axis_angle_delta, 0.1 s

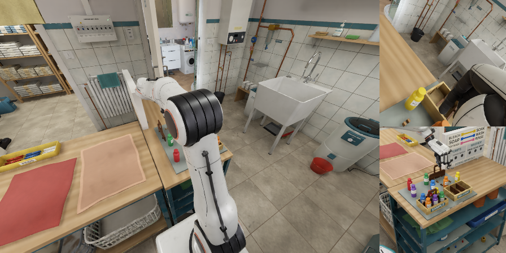R 697 -105 158, 4 -8 -100, 41 -91 8, 22, tips 21 36 176, 22 98 178, 9 61 105, -14 57 93, -31 56 84. Base. Camera 16 117 670, 67 -35 -65, -46 -89 0

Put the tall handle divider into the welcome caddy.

position: 0.6 4.5 0.3; rotation: -0.02 0.05 -1.00 15.0; gripper: 2.2; thumb: 0.0 0.0 0.0; index: 0.0 -0.1 0.0; middle: 0.0 0.0 0.0; ring: 0.0 0.0 0.0; little: 0.0 0.1 -0.1
base: 0.0 0.0 0.0
